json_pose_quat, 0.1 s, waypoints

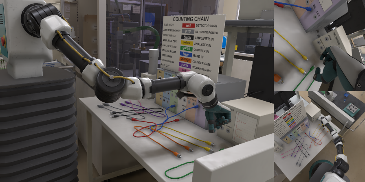R 506 -613 878, 4 -25 -97, 98 18 -1, 16, tips 17 25 107, 17 69 108, 6 44 75, -10 40 66, -21 39 59. Base. Camera -262 -1063 1266, 60 75 -27, 79 -62 3
{"arm": {"position": [0.506, -0.613, 0.878], "rotation": [0.097, 0.634, 0.762, -0.086], "gripper": 0.016, "thumb": [0.017, 0.025, 0.107], "index": [0.017, 0.069, 0.108], "middle": [0.006, 0.044, 0.075], "ring": [-0.010, 0.040, 0.066], "little": [-0.021, 0.039, 0.059]}, "base": [0.000, 0.000, 0.000]}

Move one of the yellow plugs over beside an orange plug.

{"arm": {"position": [0.508, -0.592, 0.849], "rotation": [0.096, 0.646, 0.753, -0.084], "middle": [0.007, 0.044, 0.073], "ring": [-0.010, 0.040, 0.067]}}
